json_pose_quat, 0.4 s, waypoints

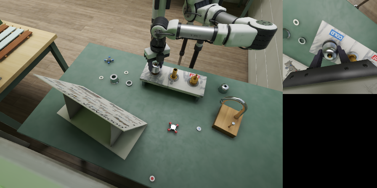R 493 -227 117, 0 -1 -100, -32 95 -1, 47. Base. Camera 1040 -330 719, -54 3 -84, 6 100 0
{"arm": {"position": [0.493, -0.227, 0.117], "rotation": [0.000, -0.161, 0.987, -0.005], "gripper": 0.047}, "base": [0.000, 0.000, 0.000]}

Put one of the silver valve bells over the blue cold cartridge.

{"arm": {"position": [0.493, -0.227, 0.107], "gripper": 0.037}}
